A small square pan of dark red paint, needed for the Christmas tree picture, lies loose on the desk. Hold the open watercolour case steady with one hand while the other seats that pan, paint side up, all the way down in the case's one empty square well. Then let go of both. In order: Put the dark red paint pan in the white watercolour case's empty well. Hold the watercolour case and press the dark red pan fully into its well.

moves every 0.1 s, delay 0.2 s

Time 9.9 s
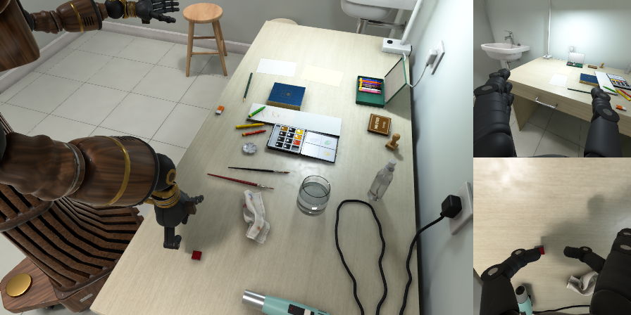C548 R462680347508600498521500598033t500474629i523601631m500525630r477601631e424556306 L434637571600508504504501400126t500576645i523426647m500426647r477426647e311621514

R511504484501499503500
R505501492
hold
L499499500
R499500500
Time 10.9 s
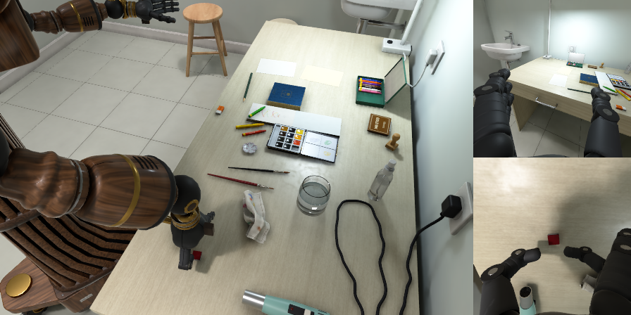C548 R470683337500600500519500598033t500474629i523601631m500525630r477601631e422561306 L434637571600508504503501400126t500576645i523426647m500426647r477426647e311621514

R499516502500498500500
R500518501 L499499500
R500515501500499500500
R500511501
R500508501
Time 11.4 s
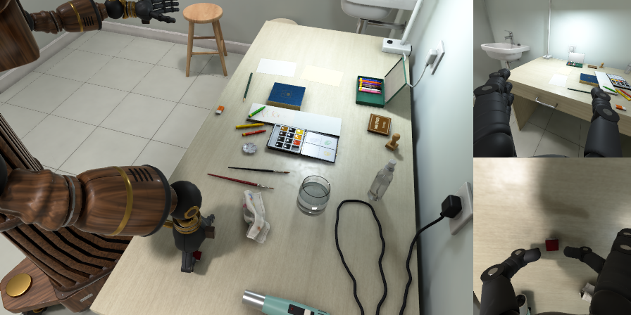C548 R470690338500600500516500599033t500474629i523601631m500525630r477601631e412576308 L434637571600508504504501400126t500576645i523426647m500426647r477426647e311621514

R500506500
R500504500
R500503499
hold
hold
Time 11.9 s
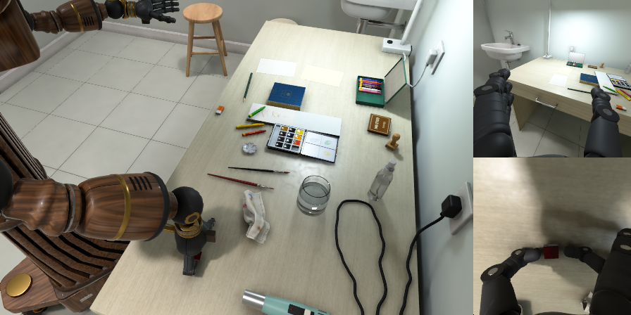C548 R470694338500600500515500599033t500474629i523601631m500525630r477601631e410581310 L434637571600508504504501400126t500576645i523426647m500426647r477426647e311621514

hold
R499501500
R499503500
R499503499
R499504499t500499501i500502499m500500501r500502498 L500499499
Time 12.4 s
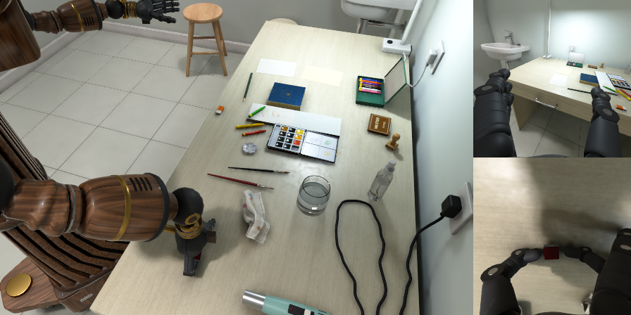C548 R470694338500600500515500599033t500474629i523601631m500525630r477601631e410582310 L434638571600508503503501400126t500576645i523426647m500426647r477426647e311621514

R500504500i500502498 L500500500
hold
hold
Rm500501502
R500503500t500499502r500503497
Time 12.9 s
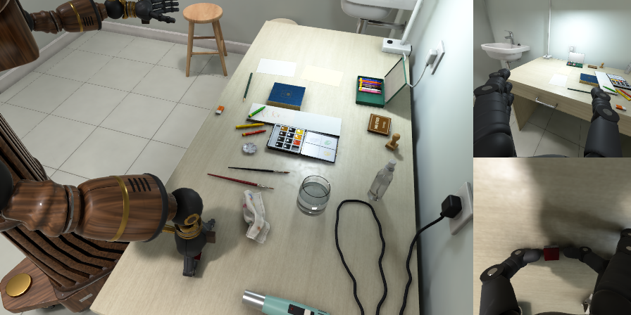C548 R470695338500600500515500599033t500474628i523602629m500524630r477601631e410582310 L434638571600508504504501400126t500576645i523426647m500426647r477426647e311621514

R501498500500501500500
R501493501500502500500m500502502 L502499499
R501494501
Rt500501500m500500499
Rt500501499 L499500501
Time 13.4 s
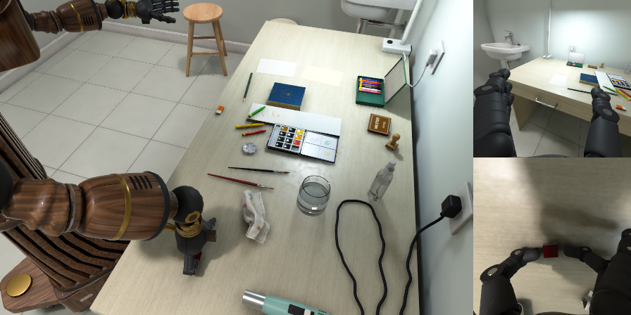C548 R471693339500600500517500599035t500472630i523603629m500525631r477601631e411580310 L434637571600508504504501400126t500576645i523426647m500426647r477426647e311621514

hold
hold
hold
Rt500505500m500495500r500501499
hold
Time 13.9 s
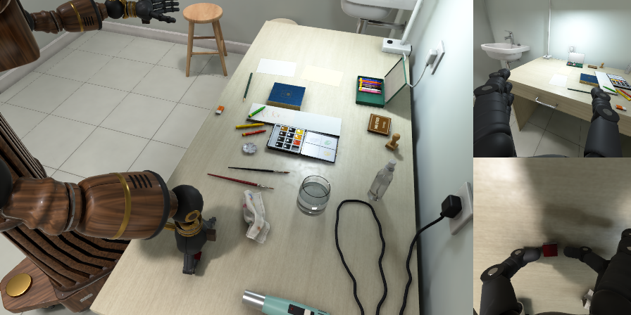C548 R470693339500600500517500599034t500473629i523603629m500525630r477601631e411580309 L434637571600508504503501400126t500576645i523426647m500426647r477426647e311621514

L498499499
Rt500503500m500495500r500502498 L499499499
R500499500t500503500m500495500
R500500500m500495500
Rt500503499m500495500
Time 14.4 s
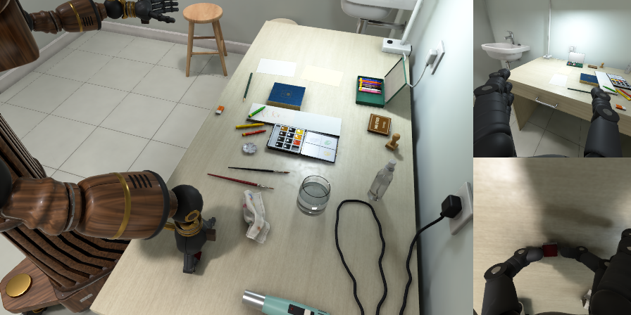C548 R470692339500600500517500599023t500478629i523603629m500519630r477600632e411579309 L433637571600508504504501400126t500576645i523426647m500426647r477426647e310621514

Rt500504499m500495500 L500500500
Rm500495500
Rt500500499i500498501m500498499r500502498
Rt500500499i500495504r500500499
R501500500i500494505r500499501
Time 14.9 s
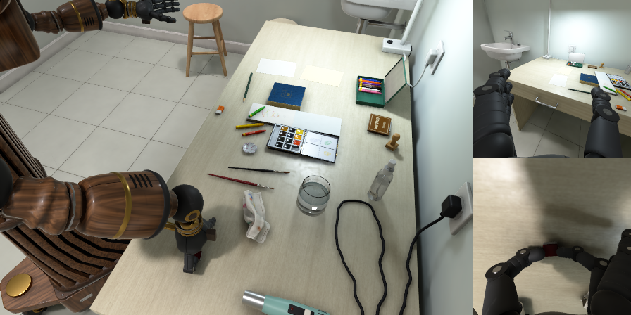C548 R470692339500600500517500599016t500480630i523603629m500514631r477600632e411579309 L434637571600508503503501400126t500576645i523426647m500426647r477426647e311621514

Rt500503499i500497503m500497499
Ri500497503
Ri500496503r500500499
R499500500
R499499499
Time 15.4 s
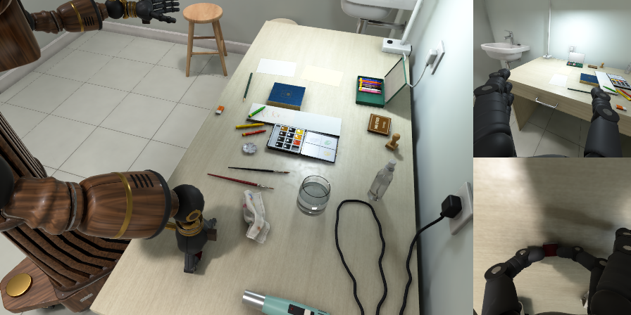C548 R471692339500600500517500599016t500480629i523597634m500514631r477598633e411579309 L434638571600508503503501400126t500576645i523426647m500426647r477426647e311621514

R500491500t500502499i500499501r500497503 L499499500
R503482503
R509475511498501497500
R514471519497501494500m500496498r500500499
R520470527497501491500
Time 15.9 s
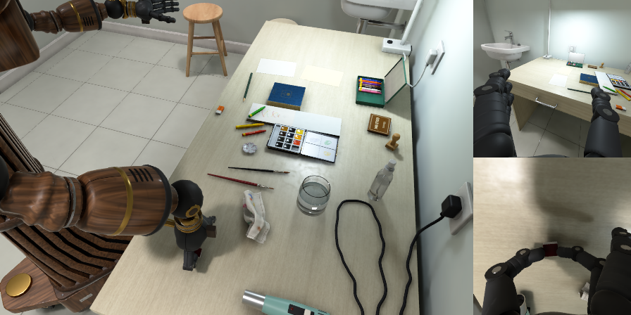C548 R471687339501600500517500599016t500480629i523594636m500514631r477596635e414574308 L434637571600508504504501400126t500576645i523426647m500426647r477426647e311621514

R525472532497501489500
R527474535498501489500 L500500500
R528474534499502489500
R528474534499502489500
R528474535500501490500
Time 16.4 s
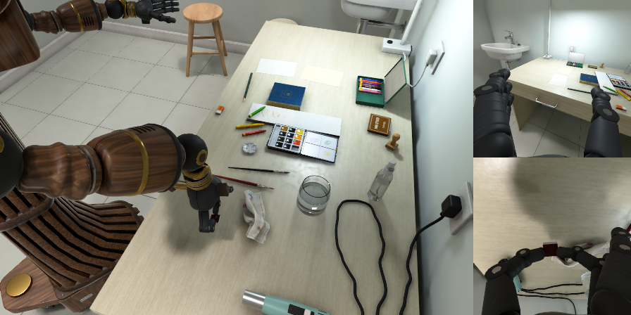C548 R486670358521598494520501598016t500480629i523594636m500514631r477592638e421570309 L434637571600508504504501400126t500576645i523426647m500426647r477426647e311621514

R528474535502500492500
R527473535503500493500
R527473534504500495500 L499499499
R529474533504500497500 L501499499
R530475534505501499500 L503500500
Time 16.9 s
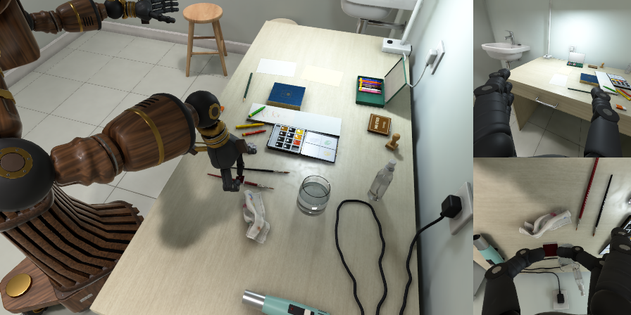C548 R501656377534594498520495598016t500480629i523594636m500514631r477592638e422586319 L433637571600508504504501400126t500576645i523426647m500426647r477426647e310621514

R530474535505501500500
R530474534505500502500
R529473534506500505500
R529473534506500507500
R530473535506501508500
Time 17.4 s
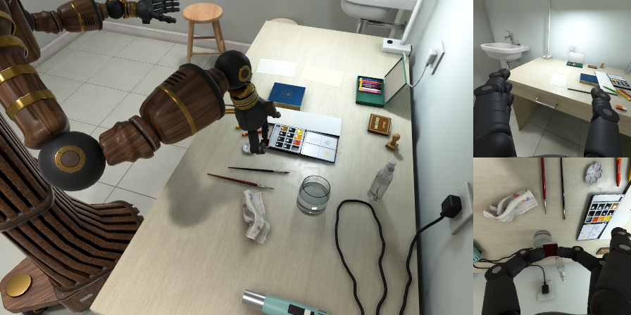C548 R518642396531595507522486597016t500480629i523594636m500514631r477592638e432599340 L434637571600508504503501400126t500576645i523426647m500426647r477426647e311621514

R531473536505501509500
R531473535505501511500
R528474533504501512500 L499499500
R526475530504501512500
R524478528503501511500
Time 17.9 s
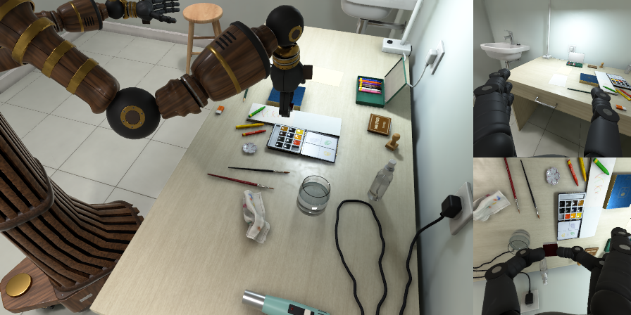C548 R533628415512598515527482595016t500480629i523594636m500514631r477592638e451595372 L434638571600508503503501400126t500576645i523426647m500426647r477426647e311621514

R521481525502501510500
R518484522501501509500
R516486517501501507500
R512489513501501506500
R506493506
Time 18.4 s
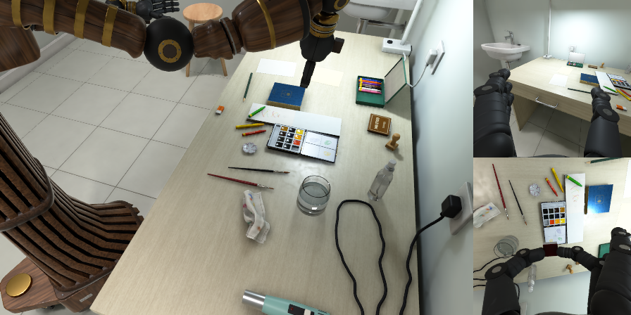C548 R544618429493598519531484594016t500480629i523594636m500514631r477592638e466572395 L434638571600508504504501400126t500576645i523426647m500426647r477426647e311621514

hold
R500501498500500500500
hold
hold
hold
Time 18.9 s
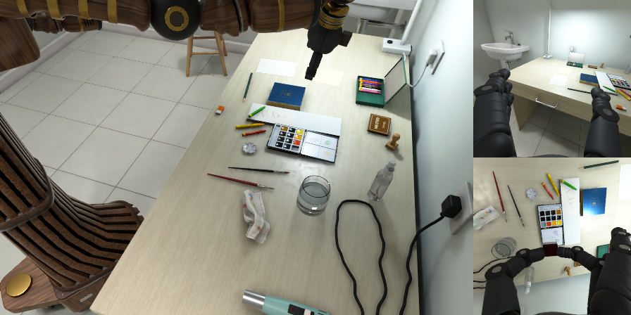C548 R546616430490598520532484593016t500480629i523594636m500514631r477592638e468564399 L434637571600508504504501400126t500576645i523426647m500426647r477426647e311621514

R499501500 L500502500
R499506500e499508499 L499505500e499506500
R498510499e500514499 L498509499e498512500
R499514499e500516500 L499514499e500516500
R501518498e500517499 L502518500e502518500
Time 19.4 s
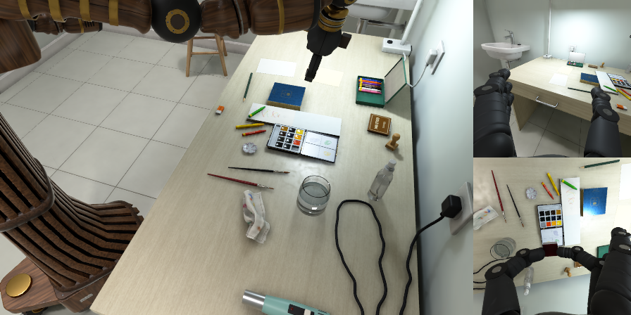C548 R545619431490598520532484593016t500480629i523594636m500514631r477592638e468568399 L433640571600508504504501400126t500576645i523426647m500426647r477426647e310623514

R502523499e500519499 L503523500e503520499
R501525500e500521500 L501525500e502521499
R500523500e500521500 L499523500e501521499
R499519500e500521500 L499520500e500521500
R498519500e500522500 L499521499e500521500
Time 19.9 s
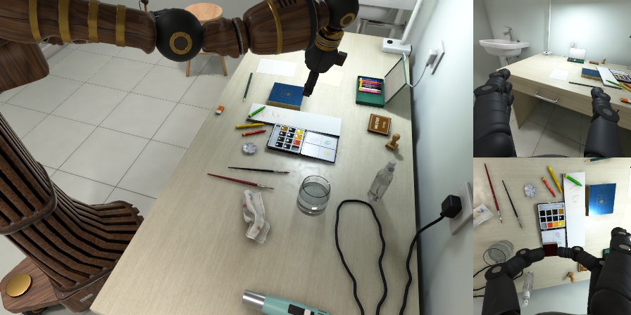C548 R546632430490598520532484593016t500480629i523594636m500514631r477592638e468578399 L434652571600508504503501400126t500576645i523426647m500426647r477426647e312634514

R499521500e499522500 L499521500e499521500
R500522501e500521501 L498521500e499521500
R500519500e500520501 L499519500e499521500
R499518500e500521500 L499519500e500521500
R499520500e500521500 L499521500e500521500
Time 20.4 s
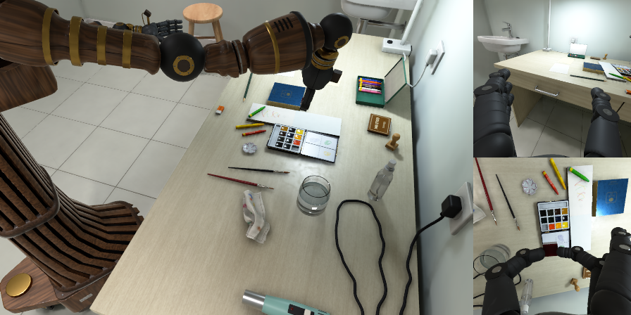C548 R546643430490598520532484593016t500480629i523594636m500514631r477592638e468590398 L434664571600508503503501400126t500576645i523426647m500426647r477426647e311646514

R500521501e500520501 L499521501e499520500
R500520501e500519501 L499519501e499520500
R500519501e500520501 L500519500e500520500
R499520500e500521500 L500520499e500521500
R500519499e500521499 L500519499e500521500
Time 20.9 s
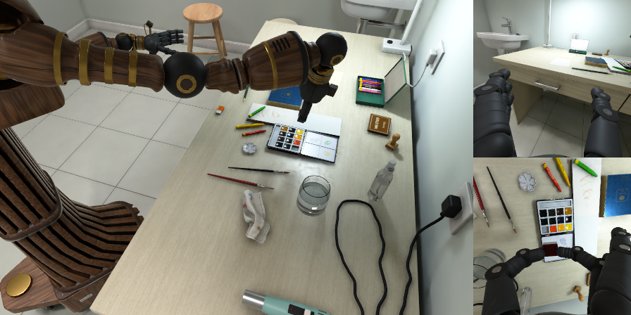C548 R546654431490598520532484593016t500480629i523594636m500514631r477592638e468601399 L434675571600508504504501400126t500576645i523426647m500426647r477426647e311657514

R500520499e500521499 L500519500e500521500
R500520499e500522499 L500520500e500521500
R500521499e500522499 L500521500e501521500
R500521499e500521499 L500521499e501521500
R500520499e500521500 L500520499e500521500
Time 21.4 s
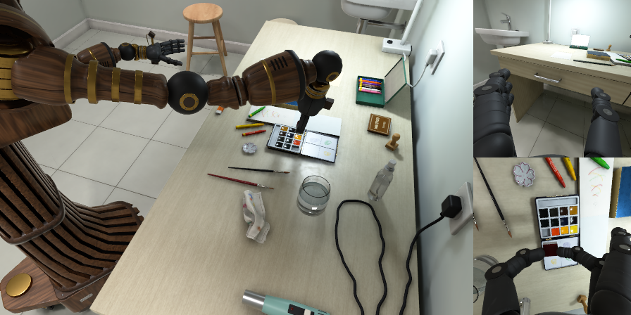C548 R546666430490598520532484593016t500480629i523594636m500514631r477592638e468613399 L434687571600508504504501400126t500576645i523426647m500426647r477426647e311668514

R500520500e500522500 L500520500e500521500
R499521500e499523500 L498521500e499521500
R498519500e500521500 L499520500e500521500
R499517500e500520500 L500517500e500521500
R501513499e501518499 L502513499e500519500
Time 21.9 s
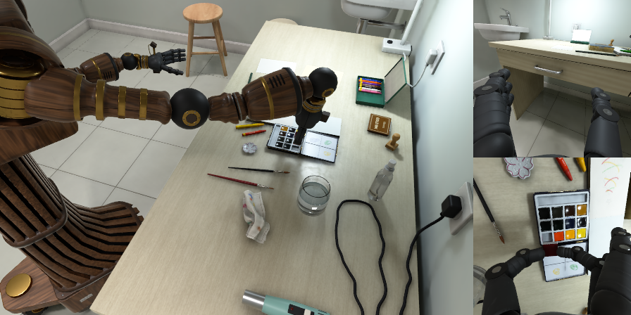C548 R545676431490598520532484593016t500480629i523594636m500514631r477592638e468622399 L433697571600508504504501400126t500576645i523426647m500426647r477426647e311678514

R501509498e501512499 L502509499e500513500
hold
L499500500
R499500500
hold
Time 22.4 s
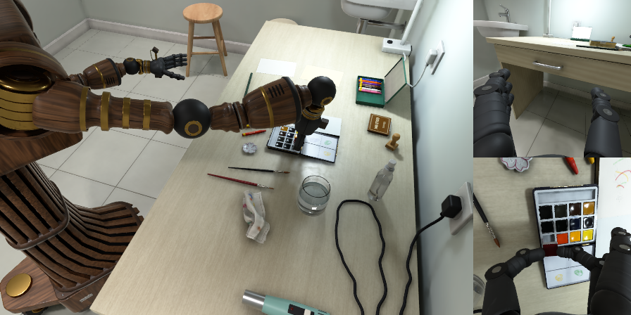C548 R546681430490598520532484593016t500480629i523594636m500514631r477592638e468630398 L434702571600508504503501400126t500576645i523426647m500426647r477426647e311686514

hold
R499504501
R498507502 L498499500
R498512504500499500500
R499513505
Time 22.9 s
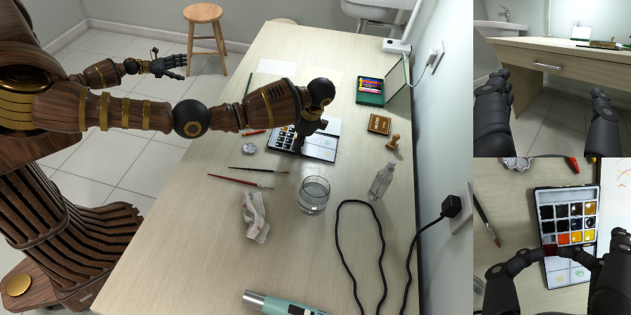C548 R545683430490598520532484593016t500480629i523594636m500514631r477592638e468630398 L434702571600508503503501400126t500576645i523426647m500426647r477426647e311686514

R500510503
R500506501
R500503500
R500502499
R500501498
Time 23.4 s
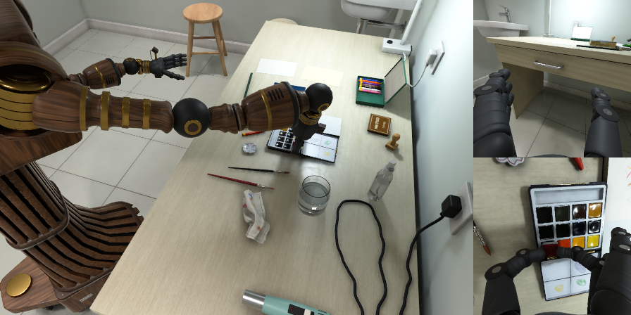C548 R545688432490598520532484594016t500480629i523594636m500514631r477592638e468630400 L434702571600508504504501400126t500576645i523426647m500426647r477426647e311686514

R501500496
R501499496
R501499497
R501500497500499500500
R501500497500498499500
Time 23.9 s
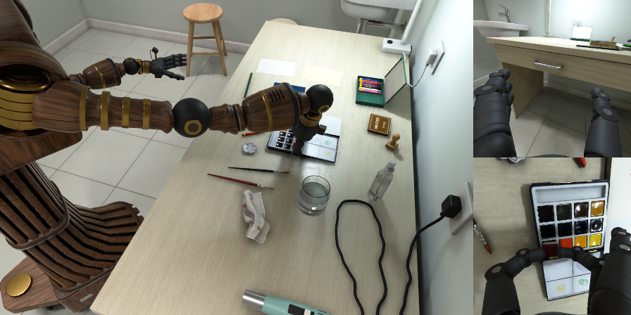C548 R546688431490598520532484594016t500480629i523594636m500514631r477592638e468630399 L434702571600508504504501400126t500576645i523426647m500426647r477426647e311686514

R500500498497499498500
R499501498494500497500
R499501499493500496500
R498501499492500496500
R498501499492500497500
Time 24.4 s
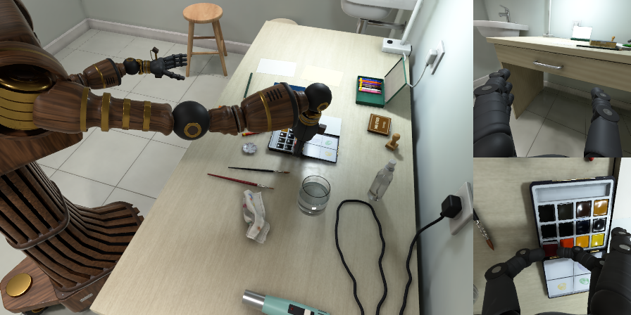C548 R546688429493599514530489595016t500480629i523594636m500514631r477592638e467632399 L434703571600508504504501400126t500576645i523426647m500426647r477426647e311686514

R500502500492500496500 L501500500
R501502498493500496500 L501500500
R500502498494500497500
R500502496497500499500
R499501494501500501500 L500500500
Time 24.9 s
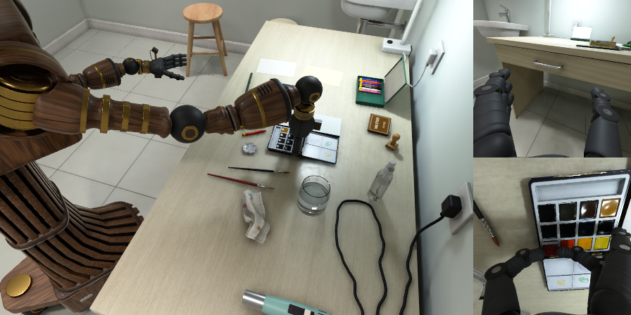C548 R546689429501600499529500596016t500480629i523594636m500514631r477592638e464638402 L434702571600508504503501400126t500576645i523426647m500426647r477426647e311686514

R499502492 L500500500
R499502493 L499499500
R499501494
R499501494 L500500500
R500501495
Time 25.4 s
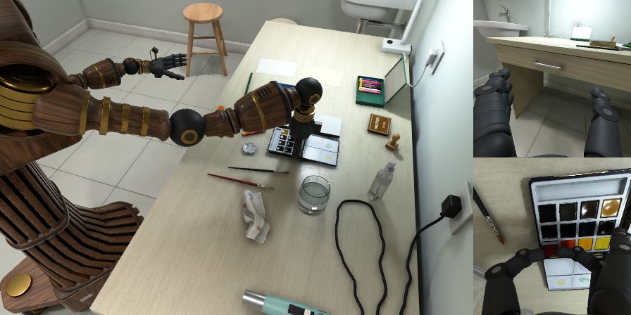C548 R546689426500600500529500596017t500480629i523594636m500514631r477592638e464639400 L434702571600508504503501400126t500576645i523426647m500426647r477426647e311686514

hold
R500501498
R500501498
hold
R500501498
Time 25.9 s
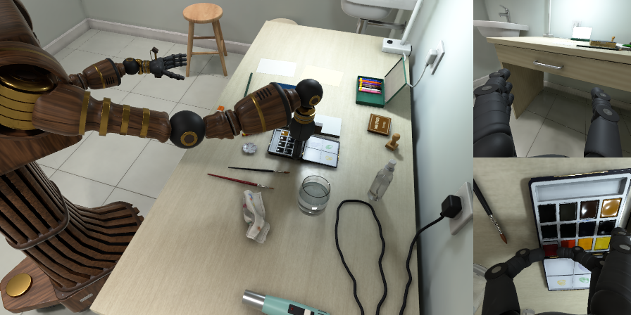C548 R546689425500600500529500596017t500480629i523594636m500514631r477592638e464640399 L434703571600508504504501400126t500576645i523426647m500426647r477426647e311686514

hold
R500501500
R500501501
Rt500501500m500498499r500503498
Rt500501500m500501500r500501500
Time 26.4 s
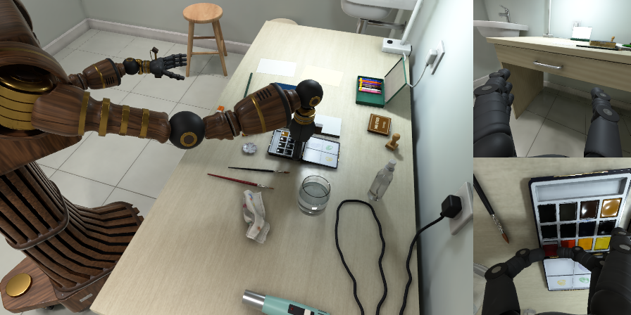C548 R546689424500600500529500596017t500480629i523594636m500514631r477592638e464640399 L434702571600508504504501400126t500576645i523426647m500426647r477426647e311685514

Rt500499500m500502500
Rt500497500m500503500r500499501
Rt500495500m500505500r500502498
Rt500493501i500503498m500508500 L501500499
Rt500495500i500504497r500505496
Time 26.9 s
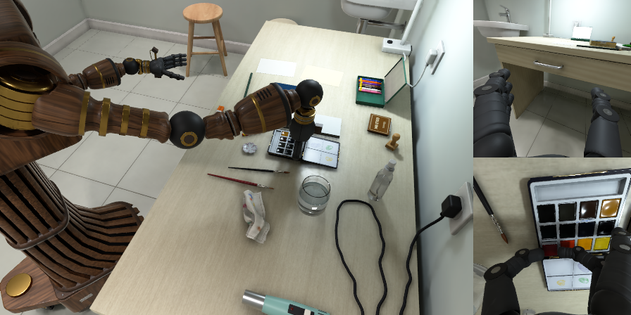C548 R546689424500600500529500596021t500478629i523594636m500517631r477593637e464640399 L434702571600508504504501400126t500576645i523426647m500426647r477426647e311685514

R500500499t500498500i500505496r500506495
Ri500506495r500508494
Rt500501500i500504496
Ri500504496 L499499500
Ri500503497
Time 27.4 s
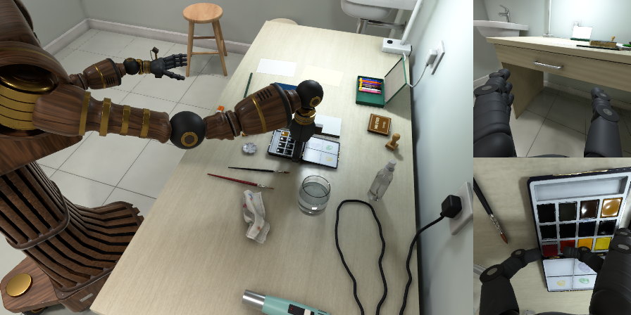C548 R546689425500600500529500596032t500474629i523600632m500523631r477601630e464640399 L434703571600508504504501400126t500576645i523426647m500426647r477426647e311686514

R500498499
R501499499 L502500499
R501496499
R499491500
R496487506i500504496 L499499500
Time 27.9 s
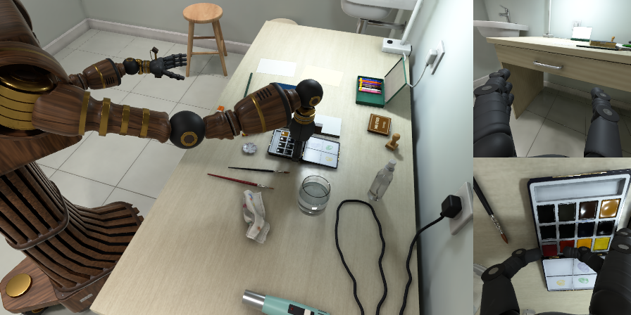C548 R546689424500600500529500596031t500475629i523599632m500524631r477602629e464640399 L434703571600508504503501400126t500576645i523426647m500426647r477426647e311686514

R491488514
R488490521501499500500
R487493523
R488495520501500500500
R490496516 L499499500
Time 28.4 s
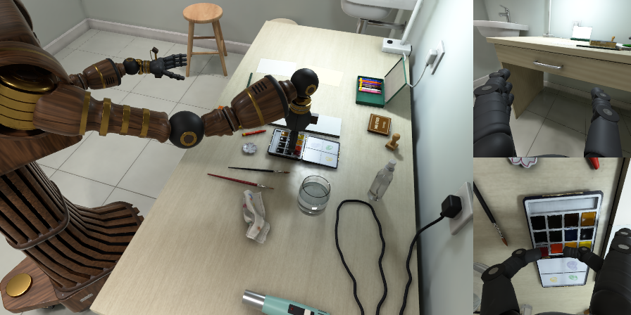C548 R541683432500600501529499596031t500475629i523599632m500524631r477602629e462642402 L434703571600508503503501400126t500576645i523426647m500426647r477426647e311686514

R493497511 L499499500
R498499505 L499500501
R500501502
hold
hold
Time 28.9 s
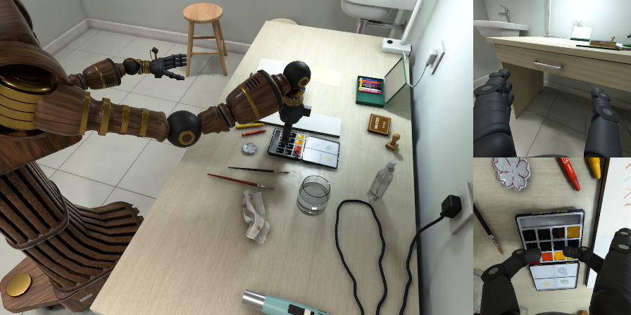C548 R538682437500600501529499596031t500475629i523599632m500524631r477602629e461644404 L434703571600508504504501400126t500576645i523426647m500426647r477426647e311686514

L500499500
Ri500502498
Rt500495506i500499501m500506506r500496503
R500499499t500481515i500490507m500521515r500487510
Rt500462517i500482511m500539516r500479514
Rt500460512i500482511m500543510r500476514
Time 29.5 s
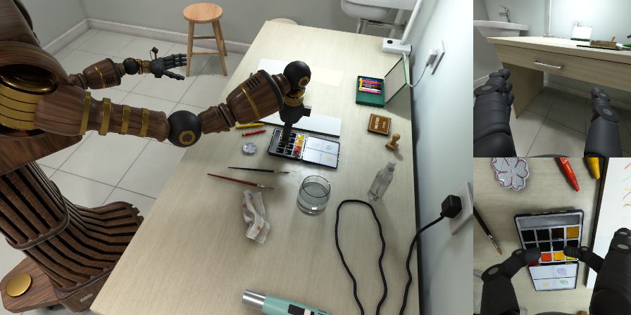C548 R538682437500600502529498596042t500470635i523597634m500530637r477598633e461644404 L434703571600508504504501400126t500576645i523426647m500426647r477426647e311685514

Rt500468504i500483508
Rt500481499
Rt500489498m500505499
hold
Rt500499499i500498500m500500499r500498500
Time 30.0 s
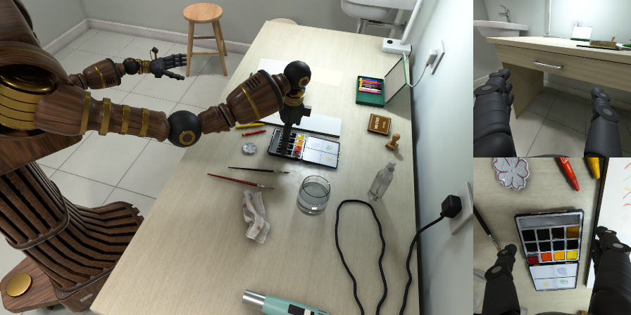C548 R539682437500600502529498596126t500427646i523574646m500573647r477575646e461644404 L434702571600508504503501400126t500576645i523426647m500426647r477426647e311686514

R498501499t500507502i500496502m500497501r500495502
R499503499t500502500i500498500m500498500r500497500
R501506498t500508503i500495502m500496502r500495502
R502507498t500498498i500500499m500499499r500500499
R500508498t500506502i500498501m500497501r500498501
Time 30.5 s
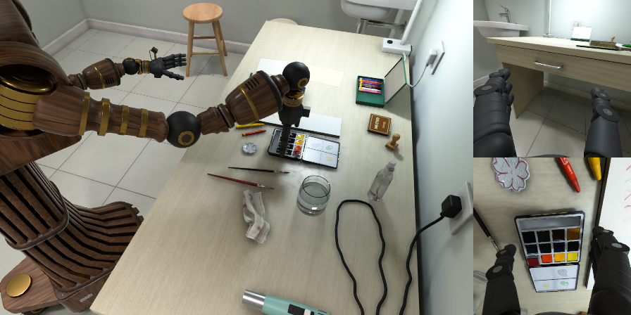C548 R538683437500600502529498596125t500429646i523571647m500571647r477571647e461644404 L434702571600508504504501400126t500576645i523426647m500426647r477426647e311686514

R499508499t500512503i500494502m500494502r500494502
R499508499t500497498i500501499m500502499r500501499
R500509500
R500509501t500491496i500504498r500504498 L499500500
R499507501t500495498i500503499
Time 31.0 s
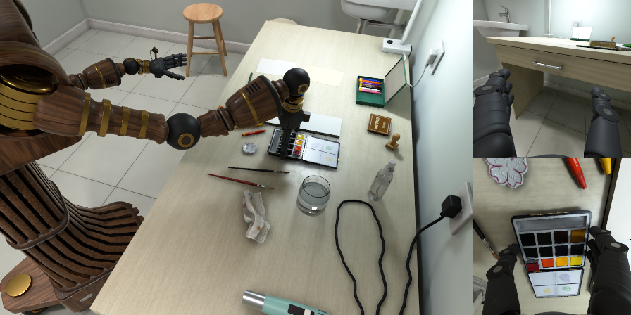C548 R538688436500600502529498596121t500431646i523569647m500570647r477569647e460645403 L434702571600508504503501400126t500576645i523426647m500426647r477426647e311686514

R499503500i500501500
Rt500500501
hold
Rt500501500
Rt500501500
